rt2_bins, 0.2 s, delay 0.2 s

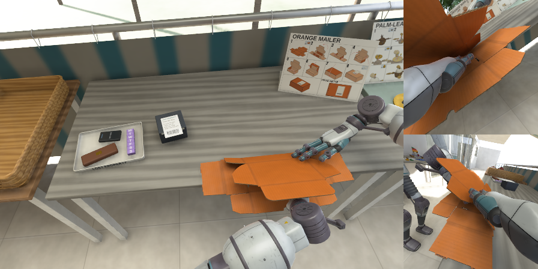R 610 -208 800, -38 16 -91, -1 98 18, 37, tips 73 128 91, 38 179 117, 6 191 124. L 508 -46 742, 21 -2 -98, -97 11 -21, 36, tips 75 -127 92, 38 -176 120, 6 -191 124. Base. Camera 167 278 1590, 63 -1 -78, -7 -100 -4

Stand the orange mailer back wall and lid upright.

0 150 130 148 135 104 124 184 128 128 128 128 126 131 127 129 128 128 128 128 128 128 128 210 128 128 128 127 129 129 128 129 129 128 128 128
